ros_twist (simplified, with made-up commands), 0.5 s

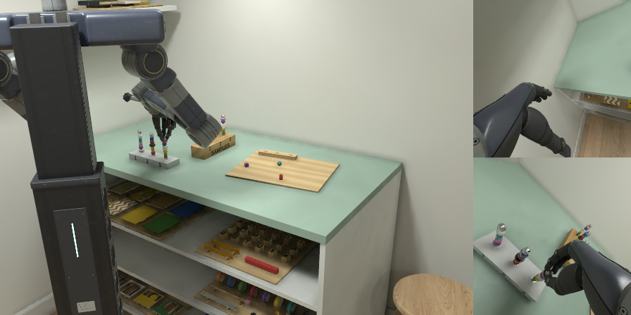R 474 -245 123, 0 0 -100, 82 -58 0, 6, tips 14 36 124, 24 57 125, 6 58 125, -10 43 56, -22 42 51. L 496 182 246, 0 0 -100, -100 0 0, 96, tips 15 12 123, 21 -106 124, 4 -106 125, -13 -107 122, -28 -104 102. Base. Camera -1255 -245 683, 92 -15 -36, -17 -98 -2

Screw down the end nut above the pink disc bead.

right_twist: {linear: {x: 0.001, y: 0.001, z: 0.000}, angular: {x: 0.00, y: 0.00, z: -0.03}}
right_gripper: {position: 0.000}
right_thumb: {thumb_x: 0.002, thumb_y: -0.001, thumb_z: -0.001}
right_index: {index_x: 0.000, index_y: 0.000, index_z: 0.000}
right_middle: {middle_x: 0.000, middle_y: 0.000, middle_z: 0.000}
right_ring: {ring_x: 0.000, ring_y: 0.000, ring_z: 0.000}
right_little: {little_x: 0.000, little_y: 0.000, little_z: 0.000}
left_twist: {linear: {x: 0.000, y: 0.000, z: 0.000}, angular: {x: 0.00, y: 0.00, z: 0.00}}
left_gripper: {position: 0.096}
left_thumb: {thumb_x: 0.000, thumb_y: 0.000, thumb_z: 0.000}
left_index: {index_x: 0.000, index_y: 0.000, index_z: 0.000}
left_middle: {middle_x: 0.000, middle_y: 0.000, middle_z: 0.000}
left_ring: {ring_x: 0.000, ring_y: 0.000, ring_z: 0.000}
left_little: {little_x: 0.000, little_y: 0.000, little_z: 0.000}
cmd_vel: {linear: {x: 0.000, y: 0.000}, angular: {z: 0.000}}
